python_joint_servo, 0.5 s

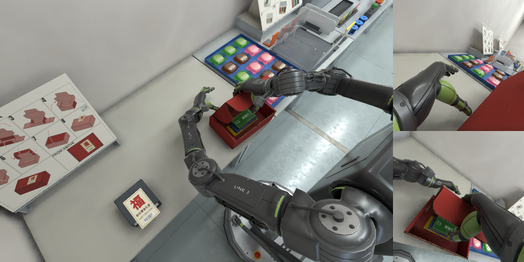R joints 56 15 -61 116 25 -110 68, 443 -6 970, 2 1 -100, 100 2 2, 83, tips 15 1 124, 21 100 124, 4 100 124, -12 98 120, -28 95 107. L joints 55 19 -79 43 -15 36 130, 598 -1 834, -16 -85 -49, -93 30 -23, 96, tips 14 13 122, 21 -104 125, 4 -106 125, -13 -107 121, -28 -104 102. Torso joints 434. Base. Camera 181 429 1597, 39 -29 -87, -60 -80 0
right.servo_j([0.979, 0.256, -1.068, 2.030, 0.434, -1.914, 1.192])
right.gripper.move(0.083)
right.move_thumb(0.015, 0.001, 0.124)
right.move_index(0.021, 0.100, 0.124)
right.move_middle(0.004, 0.100, 0.124)
right.move_ring(-0.012, 0.098, 0.120)
right.move_little(-0.028, 0.095, 0.107)
left.servo_j([0.965, 0.331, -1.384, 0.759, -0.259, 0.632, 2.264])
left.gripper.move(0.096)
left.move_thumb(0.014, 0.013, 0.122)
left.move_index(0.021, -0.104, 0.125)
left.move_middle(0.004, -0.106, 0.125)
left.move_ring(-0.013, -0.107, 0.121)
left.move_little(-0.028, -0.104, 0.102)
torso.move(0.434)
base.move(0.000, 0.000, 0.000)

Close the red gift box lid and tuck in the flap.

right.servo_j([0.832, 0.329, -1.265, 2.100, 0.123, -1.780, 1.302])
right.gripper.move(0.020)
right.move_thumb(0.018, 0.047, 0.116)
right.move_index(0.020, 0.070, 0.125)
right.move_middle(0.004, 0.084, 0.125)
right.move_ring(-0.012, 0.092, 0.122)
left.servo_j([0.968, 0.324, -1.384, 0.747, -0.259, 0.638, 2.263])
left.move_thumb(0.015, 0.012, 0.123)
left.move_index(0.021, -0.106, 0.125)
left.move_ring(-0.013, -0.106, 0.121)
left.move_little(-0.028, -0.104, 0.103)
torso.move(0.433)
